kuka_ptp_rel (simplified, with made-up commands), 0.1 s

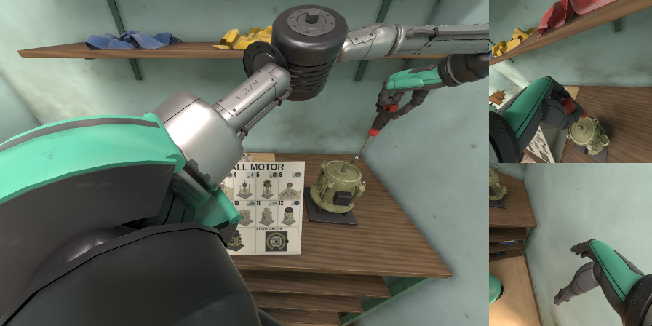R joints 113 105 -58 127 -72 99 -161, 259 -376 481, 0 0 -100, 99 14 0, 96, tips 15 -12 123, 21 106 124, 4 106 125, -13 107 122, -28 104 102. L joints 113 16 -111 55 71 -108 122, 616 239 395, 20 16 -97, 2 -99 -16, 14, tips 15 -27 124, 15 -67 125, 7 -45 63, -10 -43 56, -22 -42 51. Torso joints 415. Base. Head 57 39. Camera 50 72 586, 42 65 -63, 84 -55 -1

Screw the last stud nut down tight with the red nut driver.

R: PTP_REL {A1 0.02, A2 0.06, A3 0.01, A4 0.19, A5 0.03, A6 -0.03, A7 0.11}
L: PTP_REL {A1 1.44, A2 3.31, A3 -1.07, A4 6.34, A5 -0.25, A6 3.20, A7 -2.78}
L: GRIP(0.0)
